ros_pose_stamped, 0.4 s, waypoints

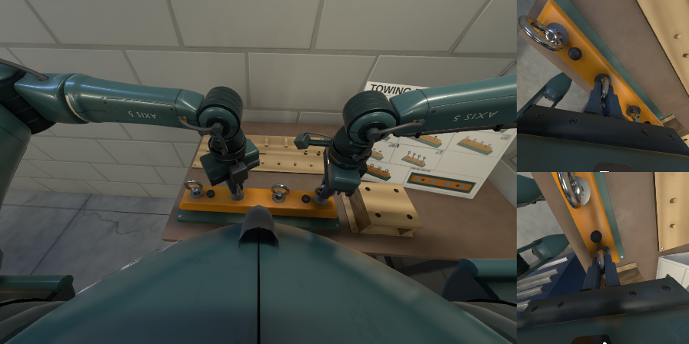R 328 -163 975, 0 0 -100, 98 -17 0, 9. L 341 57 974, 0 0 -100, 51 -86 0, 9. Base. Head 0 52. Camera 104 0 1337, 62 0 -79, 0 -100 0
right_pose: {position: {x: 0.3278, y: -0.1627, z: 0.9748}, orientation: {x: -0.766, y: -0.642, z: 0.000, w: 0.002}}
right_gripper: {position: 0.0090}
left_pose: {position: {x: 0.3405, y: 0.0566, z: 0.9742}, orientation: {x: -0.964, y: -0.265, z: 0.001, w: 0.000}}
left_gripper: {position: 0.0090}
base: {forward: 0.0000, left: 0.0000, turn_left: 0.000}
head: {pan: 0.001, tilt: 0.907}

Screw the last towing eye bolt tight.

right_pose: {position: {x: 0.3274, y: -0.1628, z: 0.9750}, orientation: {x: -0.972, y: -0.235, z: -0.001, w: 0.001}}
right_gripper: {position: 0.0000}
left_pose: {position: {x: 0.3403, y: 0.0565, z: 0.9734}, orientation: {x: -0.982, y: 0.189, z: 0.000, w: 0.001}}
left_gripper: {position: 0.0000}
base: {forward: 0.0001, left: 0.0000, turn_left: 0.000}
head: {pan: 0.003, tilt: 0.907}
